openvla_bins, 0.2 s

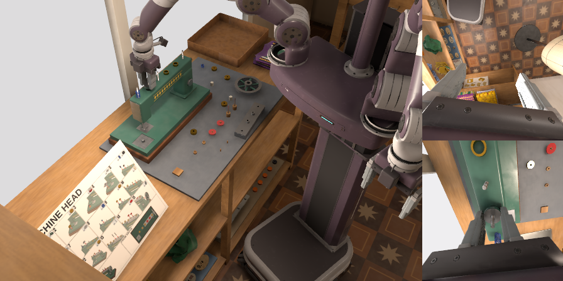R -226 -207 1541, 0 67 74, 84 41 -37, 31. L 394 126 969, 1 68 73, 61 58 -54, 94. Base. Camera 1230, -1 -68 -73

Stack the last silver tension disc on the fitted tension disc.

128 128 128 128 128 128 126 128 128 128 128 128 128 255 128 128 128
